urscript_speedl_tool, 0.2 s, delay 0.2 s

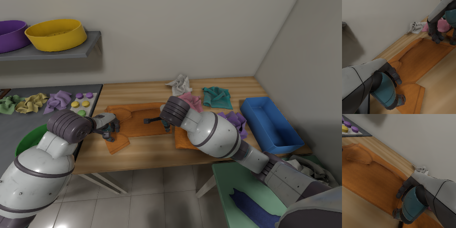R -21 571 388, 0 100 -5, -11 5 99, 33, tips 22 31 153, 30 84 154, 6 84 154. L -278 563 328, -2 100 -4, -6 -4 -100, 32, tips 22 -32 153, 30 -84 155, 6 -84 155. Base. Head -14 51. Camera 618, 0 78 63, 100 0 0

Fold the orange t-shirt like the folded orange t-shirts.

speedl(in_tool([0.004, 0.006, 0.015, 0.00, 0.00, 0.00]), a=5) # right
rq_move(185) # right
set_thumb([0.000, 0.000, 0.000]) # right
set_index([0.000, 0.000, 0.000]) # right
set_middle([0.000, 0.000, 0.000]) # right
speedl(in_tool([0.002, 0.034, 0.007, 0.00, 0.00, -0.09]), a=5) # left
rq_move(186) # left
set_thumb([0.000, 0.000, 0.000]) # left
set_index([0.000, 0.000, 0.000]) # left
set_middle([0.000, 0.000, 0.000]) # left
set_base([0.000, 0.000, 0.00])
set_head([0.00, 0.00])
